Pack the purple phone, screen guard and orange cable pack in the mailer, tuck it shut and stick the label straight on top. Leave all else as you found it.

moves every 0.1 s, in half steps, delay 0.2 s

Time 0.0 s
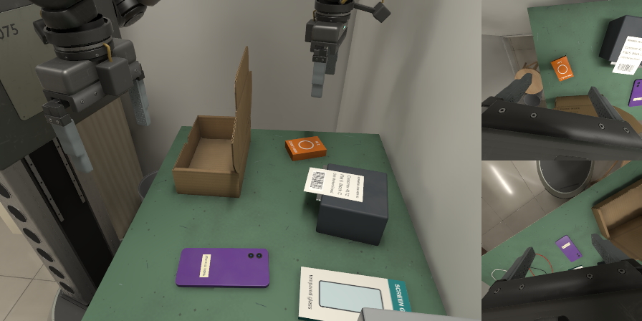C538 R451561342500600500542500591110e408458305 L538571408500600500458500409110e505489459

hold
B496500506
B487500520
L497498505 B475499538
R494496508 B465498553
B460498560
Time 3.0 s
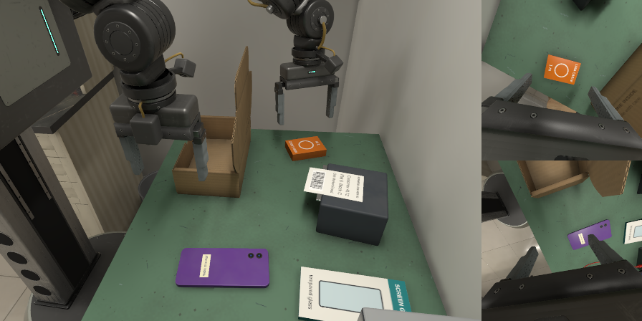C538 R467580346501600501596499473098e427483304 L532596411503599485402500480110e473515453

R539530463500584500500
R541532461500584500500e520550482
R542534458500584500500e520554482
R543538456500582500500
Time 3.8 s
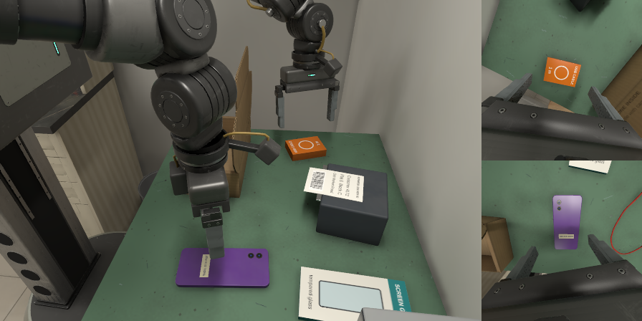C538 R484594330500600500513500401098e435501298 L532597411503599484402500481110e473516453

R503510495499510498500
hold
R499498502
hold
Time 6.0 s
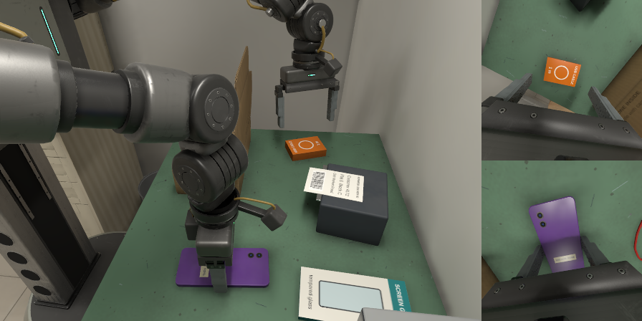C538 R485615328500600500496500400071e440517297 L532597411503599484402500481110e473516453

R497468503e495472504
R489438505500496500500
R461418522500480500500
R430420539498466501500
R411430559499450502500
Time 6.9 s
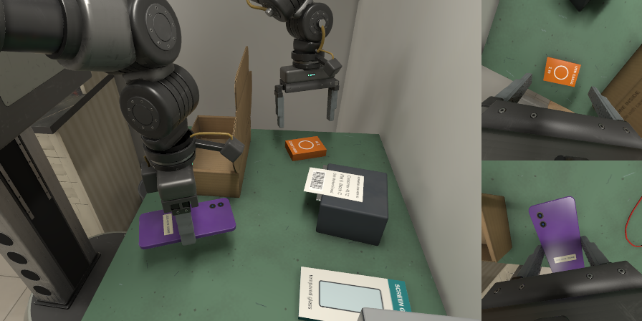C538 R469595339500600499528499404071e433501296 L532597411503599484402500481110e473516453

R507490636501422502500
R529500635502422501500e546494622
R541504632502424501500e541500624
R545504626502430499500e532504622
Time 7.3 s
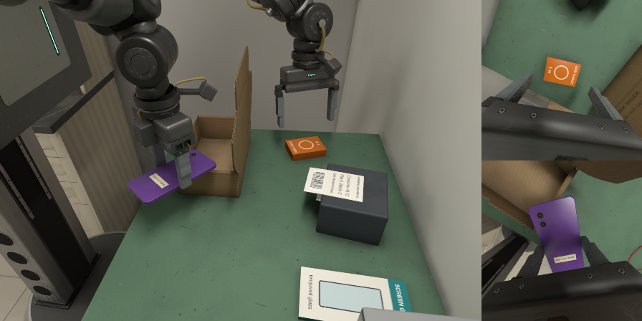C538 R464591364500600498572499431071e441495314 L532597411503599484402500481110e473516453

R544504621504440499500e524508616
R537502598502456499500
R530500573502470499500
R515500537501484498500
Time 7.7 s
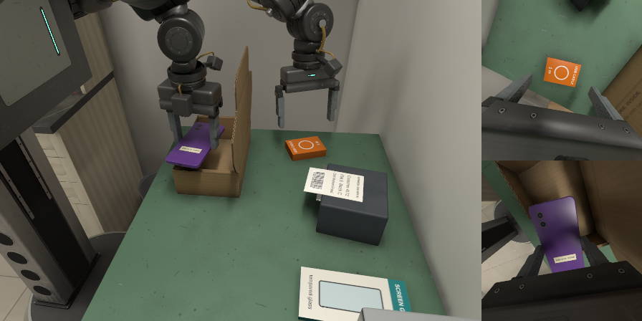C538 R472592389499600499596500473071e448495339 L532597411503599484402500481110e473516453

R506498513
R500498500
hold
hold
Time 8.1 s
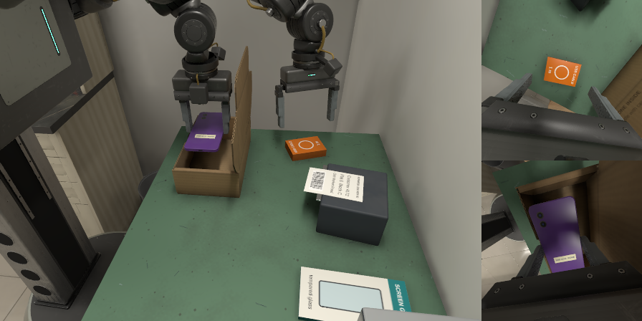C538 R476592399500600500599500487071e448496349 L532597411503599484402500481110e473516453

R508520500
R516542497
R514560498
R506564498
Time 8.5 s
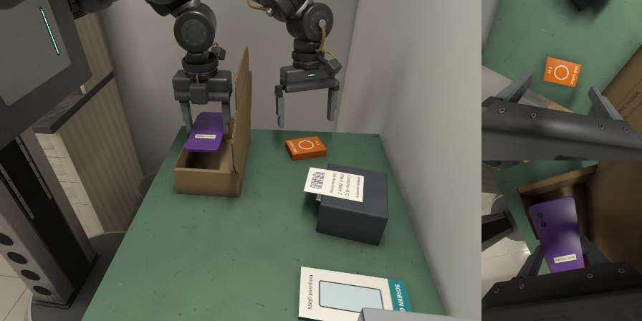C538 R476593399501600500599499487071e449497349 L532597411503599484402500481110e473516453

R500564500
R498558501
R498546501
R500534500500500500510
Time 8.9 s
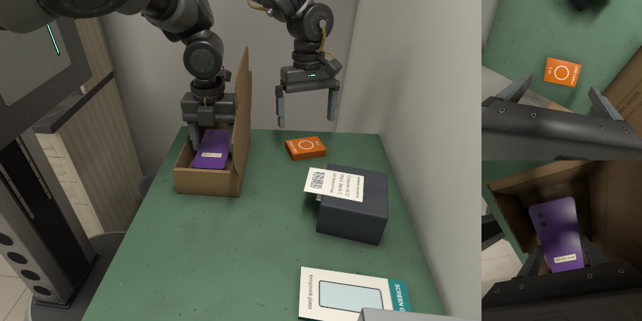C538 R478606398500600500599500487071e452506350 L532597411503599484402500481110e473516453

R499518498500500500508
hold
hold
hold
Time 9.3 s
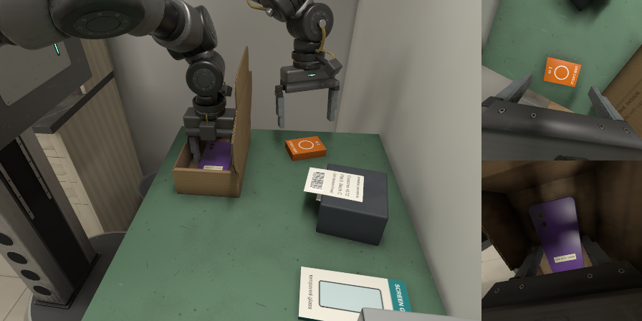C538 R478614399500600500599500487079e454512351 L532597411503599484402500481110e473516453

hold
R500470500
R500436500
R500412500
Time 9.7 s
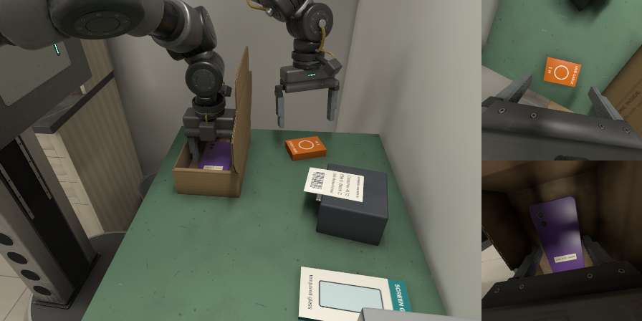C538 R478614398500600500599500487079e454512351 L532597411503599484402500481110e473516453

R495410497500502500500
R482412482499510498500
R468418462499520496531e469434451
R458432427498532494500e464440421
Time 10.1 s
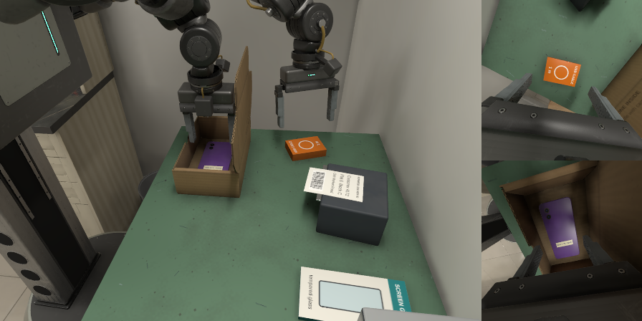C538 R478597398501600500599499486079e451501349 L532597411503599484402500481110e473516453

R455452397500538492500e463456396
R470468376499544490500e461472382
R492480367501548489500e460484385
R519490367501552489500
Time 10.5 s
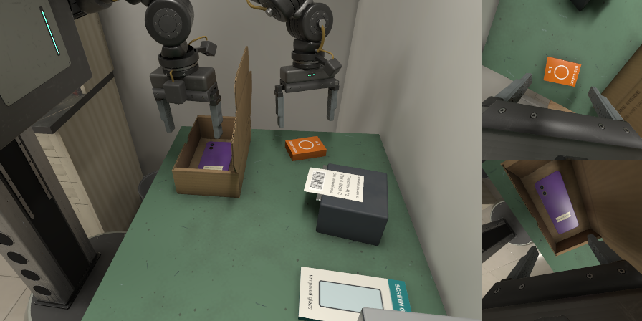C538 R470584382506600499593494464103e444490334 L532597411503599484402500481110e473516453

R540496374503554489500
R561500382504556486500
R574504391506558486500
R587508397507558488500
